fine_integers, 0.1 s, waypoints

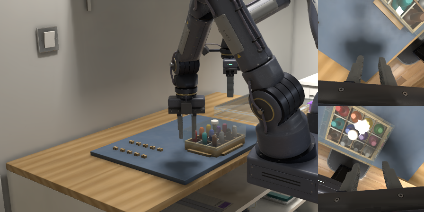R 382 -52 201, 0 0 -100, 56 -83 0, 42. L 373 193 114, 0 0 -100, -78 -62 0, 28. Base. Camera -535 1257 575, 67 -70 -25, -73 -69 -4
38211,-5150,20090,30038,9173,-57,4167,37258,19292,11383,28274,-13625,-13,2783,0,0,0

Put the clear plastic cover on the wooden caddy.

done
